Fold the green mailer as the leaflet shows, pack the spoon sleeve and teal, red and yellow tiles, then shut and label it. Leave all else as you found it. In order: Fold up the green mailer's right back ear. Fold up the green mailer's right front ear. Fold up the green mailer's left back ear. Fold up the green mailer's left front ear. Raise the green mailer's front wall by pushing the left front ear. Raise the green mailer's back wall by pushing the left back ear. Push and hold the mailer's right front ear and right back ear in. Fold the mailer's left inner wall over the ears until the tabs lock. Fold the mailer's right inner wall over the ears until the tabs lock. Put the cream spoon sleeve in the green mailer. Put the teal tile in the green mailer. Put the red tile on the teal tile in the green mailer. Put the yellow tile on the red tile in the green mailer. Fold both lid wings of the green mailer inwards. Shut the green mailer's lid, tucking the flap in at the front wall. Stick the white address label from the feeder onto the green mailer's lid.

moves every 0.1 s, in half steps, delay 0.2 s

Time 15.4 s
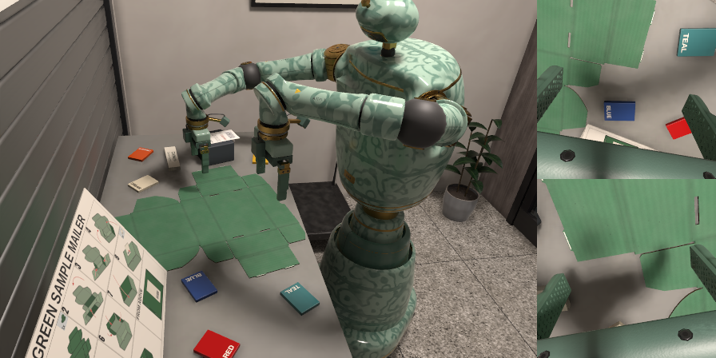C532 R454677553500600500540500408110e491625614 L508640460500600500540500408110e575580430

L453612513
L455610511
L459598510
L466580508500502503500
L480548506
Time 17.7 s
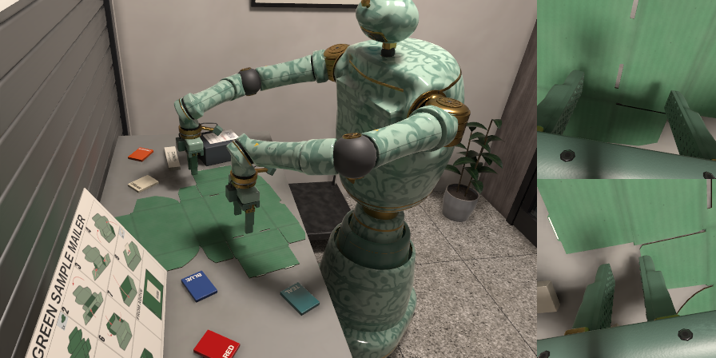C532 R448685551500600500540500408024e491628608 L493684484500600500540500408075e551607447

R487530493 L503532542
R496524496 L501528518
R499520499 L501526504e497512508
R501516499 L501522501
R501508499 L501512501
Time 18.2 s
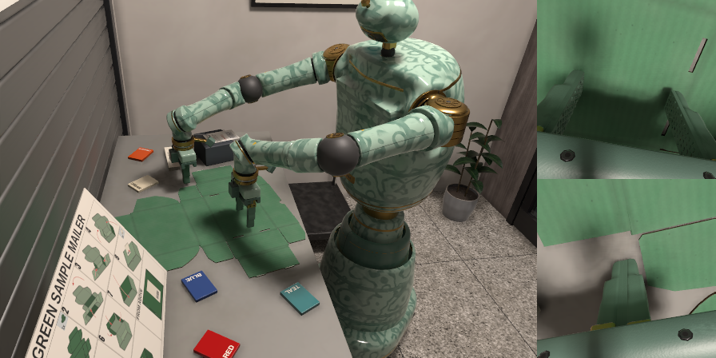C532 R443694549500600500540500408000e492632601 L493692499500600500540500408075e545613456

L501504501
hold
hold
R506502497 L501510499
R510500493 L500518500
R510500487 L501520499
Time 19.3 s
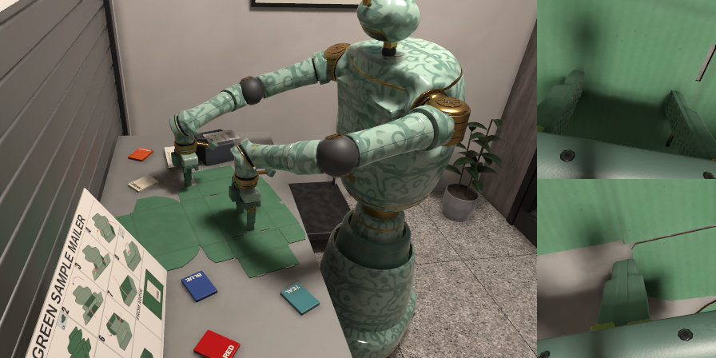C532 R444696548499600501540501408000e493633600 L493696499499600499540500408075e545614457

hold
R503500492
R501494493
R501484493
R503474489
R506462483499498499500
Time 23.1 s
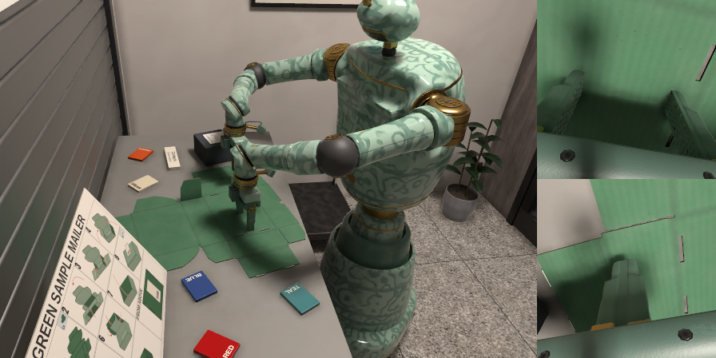C532 R484685560499600498540498409000e497630632 L493696499500600499540500409075e545614458

R520548517
R508534500
R506518486
R507508482
R506502486
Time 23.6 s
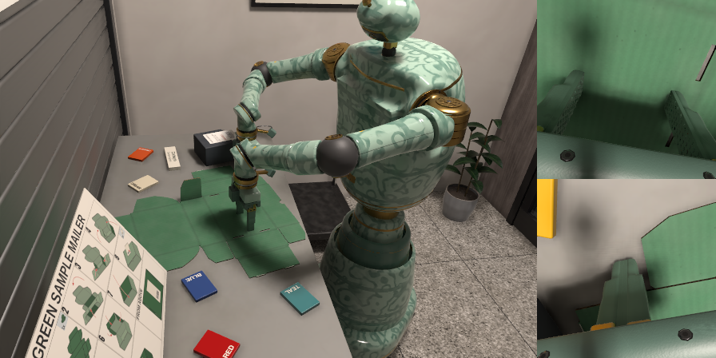C532 R491695571500600500540500409000e503633641 L493696499500600499540500409075e545614458

hold
R501502493
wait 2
R500500494
R500496494
R501486493
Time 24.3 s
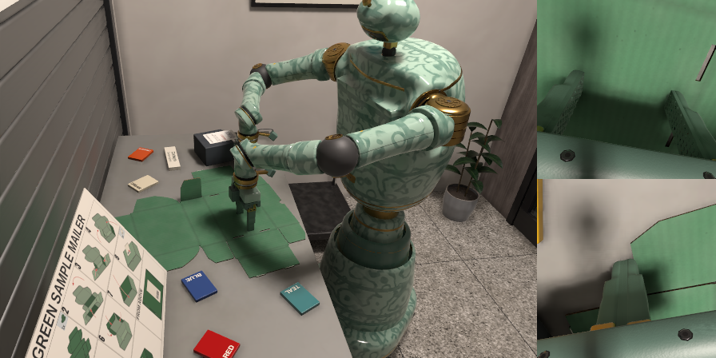C532 R492696569500600501540501409000e502633639 L493696499500600499540500409075e545614458

R503476492
R504464484
R509454477
R511452469497500500500
R516460462
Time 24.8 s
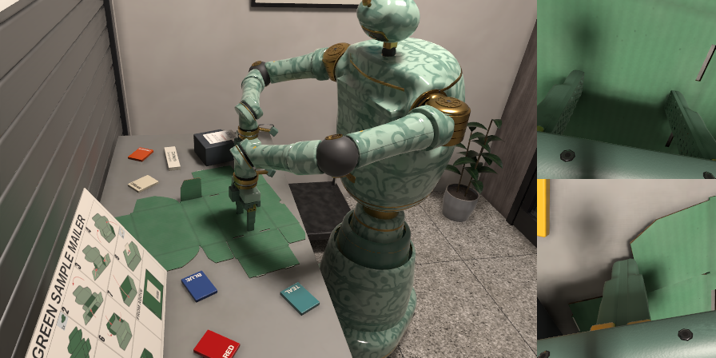C532 R493690568500600501540501408000e501631638 L493696499500600499540500408075e545614457

R517470455
R520480449
R523494444
R523500444494500497500
R527512439483500491500
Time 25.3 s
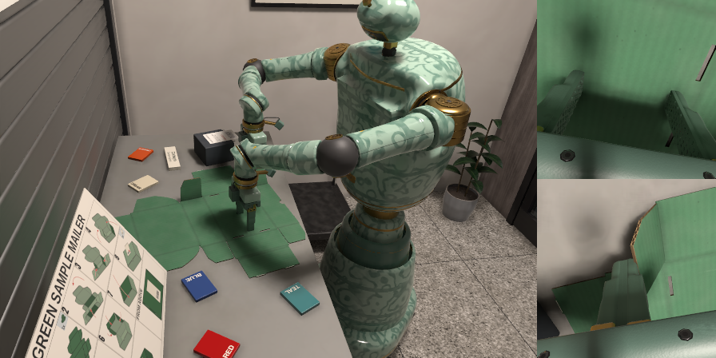C532 R497681558500600500540500408000e496627631 L493696499500600499540500408075e545614458

R530526436475500489500
R524542448
R514554466492500497500e514550483
R507554482e516544490
R501544493
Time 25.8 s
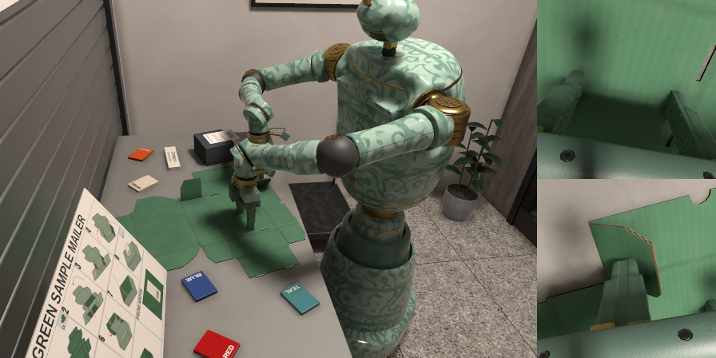C532 R503687544505599488540487409000e496634622 L493696499500600499540500408075e545614458

R499526499
hold
hold
R497482500503500500500
R494456497504498501500
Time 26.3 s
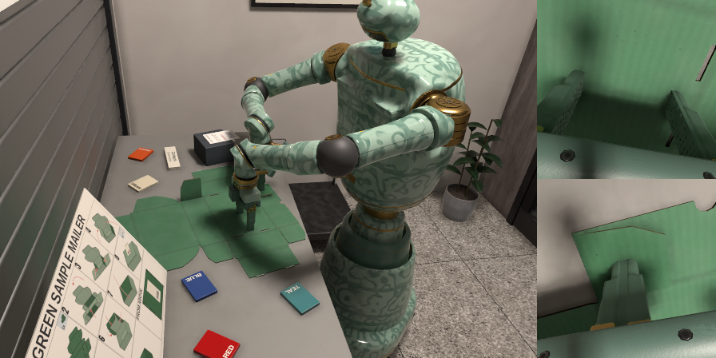C532 R504694542505599487540486409000e498640621 L493696499500600499540500408075e545614458

R492432494506492503500
R489428491507484504500 L501516499
R480446486506464506500 L501500499
R475468480503442506500 L500478492
R472484477500426506500e499506473 L493456462
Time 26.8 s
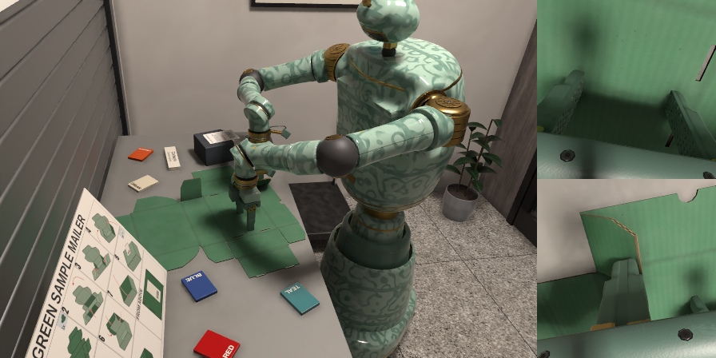C532 R502681541503600491548491413000e494632618 L493696499500600499540500408075e545614457

R470492473497416506500e503518469 L486444426
R468506465499408507500e507526462 L481458398
R463514457499402507500e509528452 L476474380
R461526449499402507500e513534442 L477488371
R461532443499406507500e517538438 L478496373
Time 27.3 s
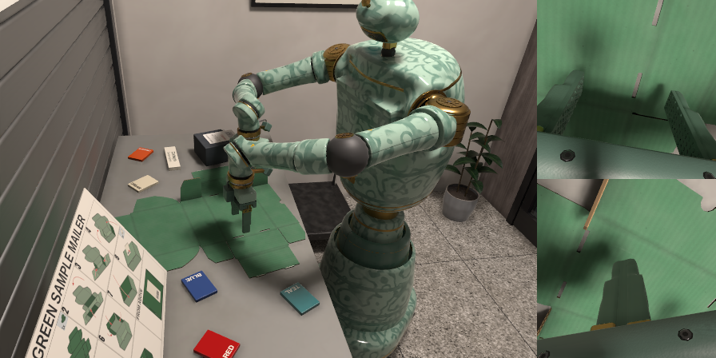C532 R494679534503600494594495467000e493633609 L490686483500600500540500408075e549609450

R465532448499416507500 L479500385
R472526457497432506500 L485502405
R482516476499460504500 L492502446
L497500480
R500500500
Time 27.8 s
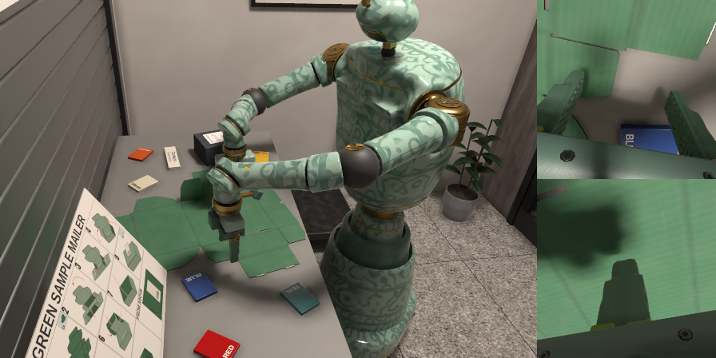C532 R485686522503600495593499538000e496640595 L485685454501600501540500409075e554612443

R501500501499500501500
hold
hold
hold
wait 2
L500500503
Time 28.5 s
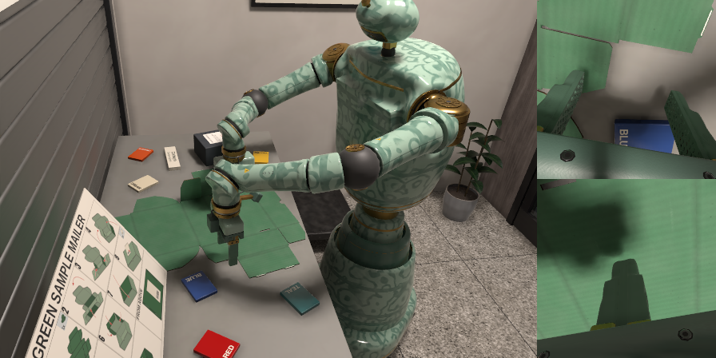C532 R484686521502600495591500540000e497641593 L485685453500600500540500409075e554612443

hold
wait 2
R501510499500500500540 L503510500500500500460
R501522499500498500540 L504520501500500500460
R503528500500498500540 L503528503500498500460
R501528501500500500536 L501526501501498501464
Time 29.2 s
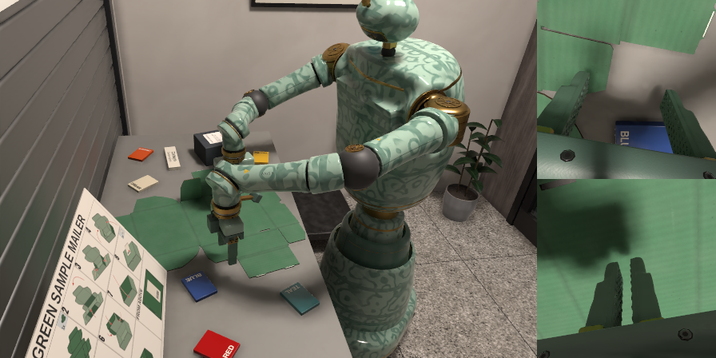C532 R484688521502600495591500541025e497642593 L485686453500600500540500409051e554613444

R501528501 L501526501
R501528499 L503524503
R501528499 L500524506
R500526500 L499524507
R501522501 L494518514
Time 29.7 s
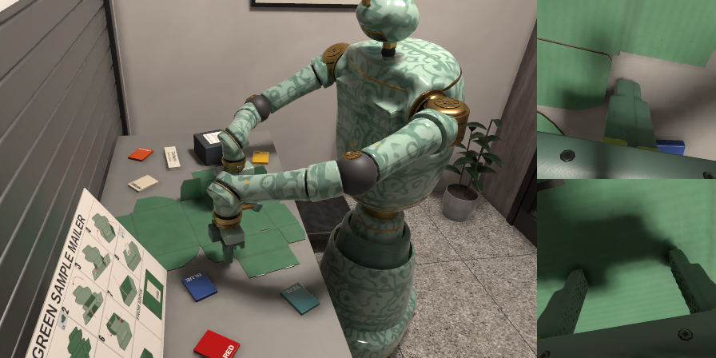C532 R484695521502600496591500541075e500646593 L485693454500600501541501409000e554617444

L490510518
L490504516
L493502510500500500500
R501520501499498499500
hold
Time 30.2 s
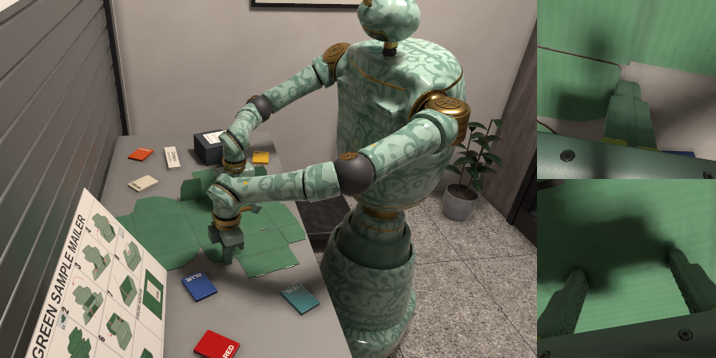C532 R484695521501600496591501541075e500646593 L485696456500600500541500409000e552619447

hold
L496500507
L496494504
L494484506
L494474508
L491462514
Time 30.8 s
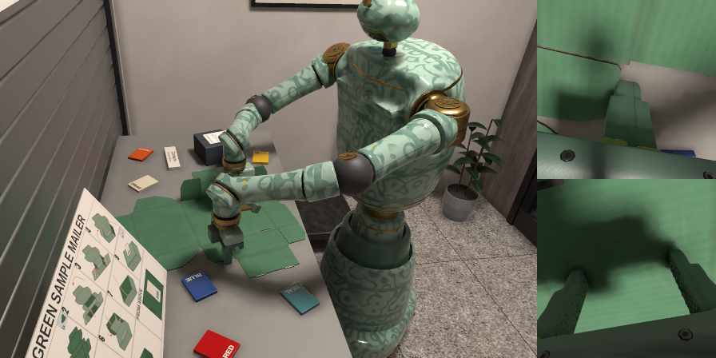C532 R484695521501600496591501541075e500646593 L485695456500600499541499409000e552619447

L489454523e494466500
L486452531
L481458538
L477468545
L477480551
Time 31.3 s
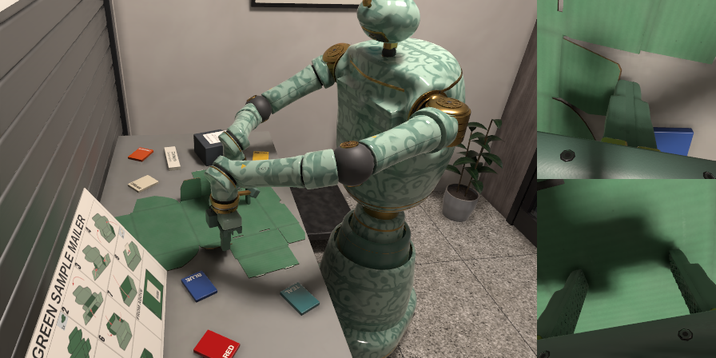C532 R484695521501600495591501541075e500646593 L483685460500600499541499409000e551612447

L474494556504500501500
L471508559508500503500
L469514562516500507500
L470524564523500511500
L474540551518500510500
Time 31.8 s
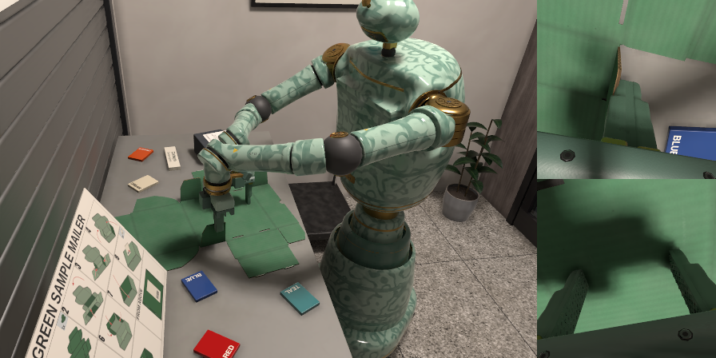C532 R484695521501600495591501541075e500646593 L477681473499600503542503409000e546611454

L483554534
L491554517
L496546507
L497526500
hold
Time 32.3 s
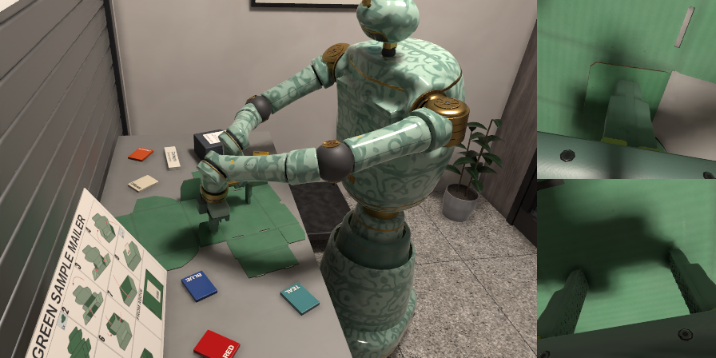C532 R484695521501600495591501541075e500646593 L473692482494599513541514410000e544620461

hold
L506484500499500499500
L516464501496500499500
L535450504493500496500e514448458
L557452506492500494500
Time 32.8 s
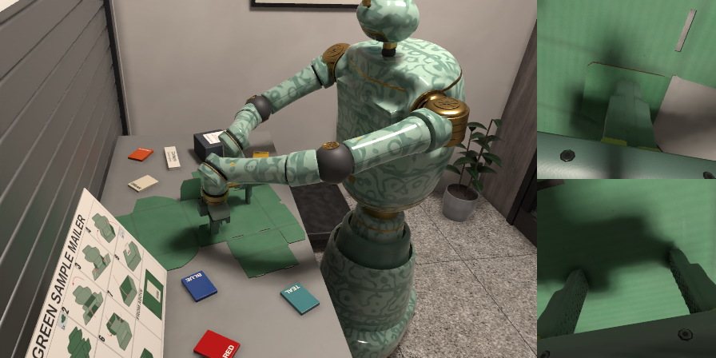C532 R484695521501600495591501541075e500646593 L474692483494599512541513410000e544621461

L583464502492500494500
L606480499492500494500
L617496488494500494500
L616506478496500496500
L616512469496500496500
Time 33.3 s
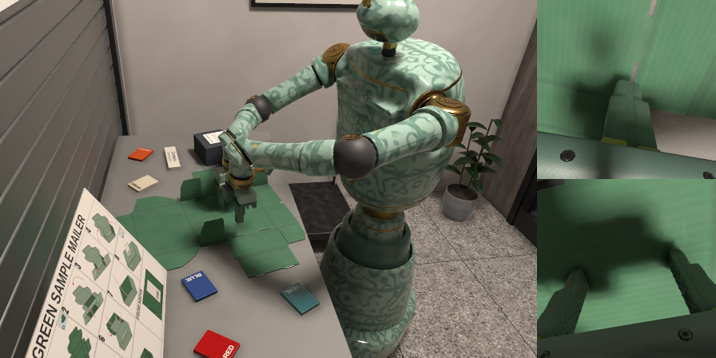C532 R484695521501600495591501541075e500647593 L493683484496600505541506409000e551608446

L618514468496500496500
L616516469497500494500
L610520472497500494500
L584536485
L554550497
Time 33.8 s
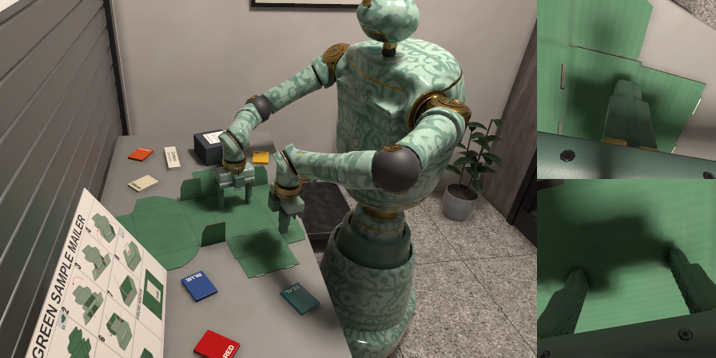C532 R484695521501600495591501541075e500647593 L523686476498600501542502409000e568604429

L525548506
L506532506499500499500
L494518511
L490508518
L493502516
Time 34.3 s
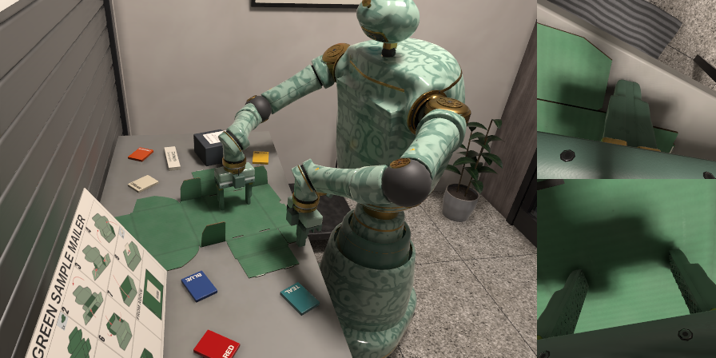C532 R484695521501600495591501541075e500647593 L533696476500600500541500409000e574610426

hold
hold
L496502507
L494502508
hold
hold
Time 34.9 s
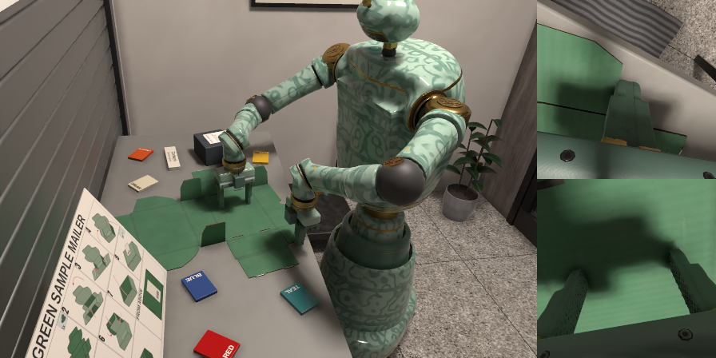C532 R484695521501600495591501541075e500646593 L532696478500600499542499409000e571610427

hold
L496500507
L496496504
L494486506
L494476508
L491462514
L487454521
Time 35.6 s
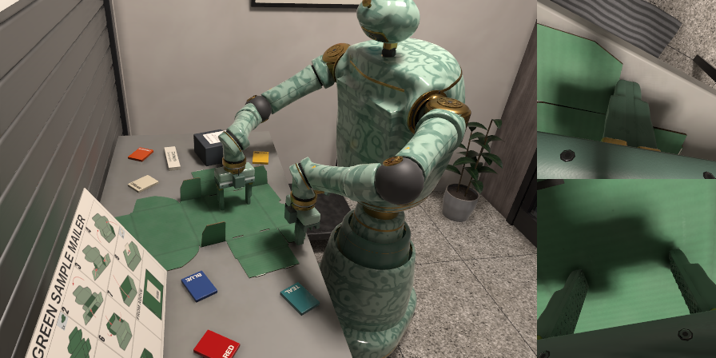C532 R484695521501600496591501541075e500646593 L532695478500600499541499409000e571609427

L484454530
L481460535
L477470542
L474480551
L473494555504500501500
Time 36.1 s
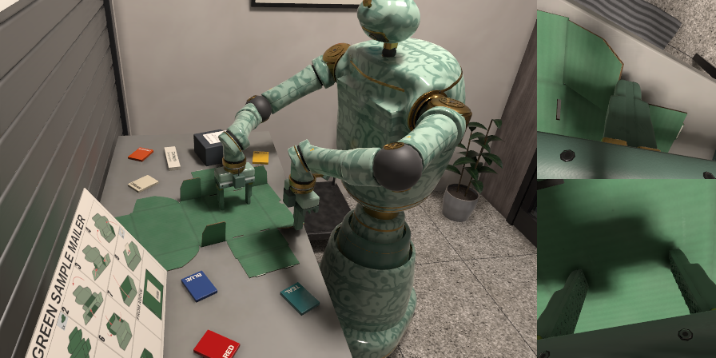C532 R484695521501600496591501541075e500646593 L530684483500600499542499409000e568602429

L473500555507500504500
L471512559517500509500
L469524562524500510500
L474542551518500507500
L484554532
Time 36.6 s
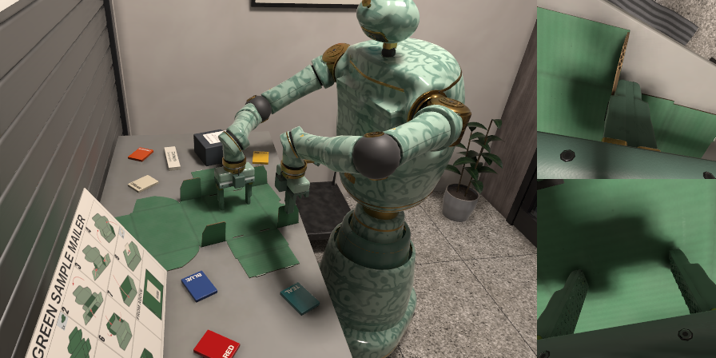C532 R484695521501600495591501541075e500647593 L524682497498600505542505409000e560602437

L491552517
L494544506501500501500
L497526500
hold
R499500499500500500500 L499504501500500500510
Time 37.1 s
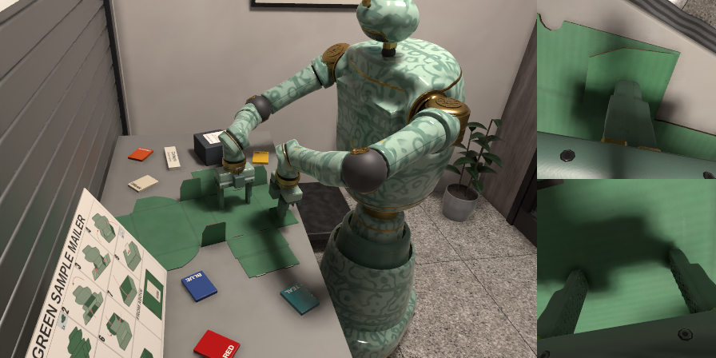C532 R484695521501600495591501541075e500646593 L520694505495599513541514410000e556613440

L499504501500500500505
L500500500
R501502501
hold
L501498501500506500500
